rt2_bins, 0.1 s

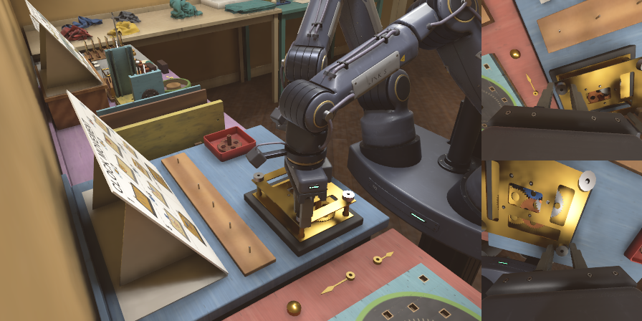R 387 -129 79, 0 0 -100, 40 -92 0, 32. L 501 28 81, -1 0 -100, -37 -93 0, 32. Base. Camera 835 442 553, -38 -74 -55, -87 48 -5

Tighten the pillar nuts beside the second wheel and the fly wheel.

0 128 128 128 128 128 128 254 128 128 128 128 128 128 254 128 128 128
